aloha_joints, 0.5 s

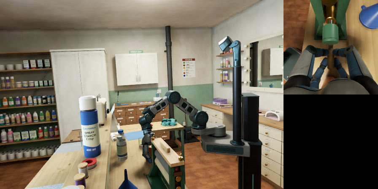R joints -37 7 42 87 -46 42 76, 456 481 50, -30 45 -84, 92 -10 -38, 23, tips 0 -20 155, 20 0 156, 0 21 156, -21 0 156. Torso joints 588. Base. Camera 151 1403 564, 36 -93 -10, -93 -35 -6
[-0.648, 0.116, 0.733, 1.524, -0.811, 0.737, 1.335, 0.14, 0.000, -0.020, 0.155, 0.020, 0.000, 0.156, 0.000, 0.021, 0.156, -0.021, 0.000, 0.156, 0.588, 0.000, 0.000, 0.000]

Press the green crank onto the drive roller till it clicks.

[-0.663, 0.105, 0.753, 1.538, -0.749, 0.714, 1.296, 0.05, -0.001, 0.006, 0.138, -0.020, -0.001, 0.124, -0.006, -0.019, 0.125, 0.019, -0.001, 0.127, 0.588, 0.000, 0.000, 0.000]
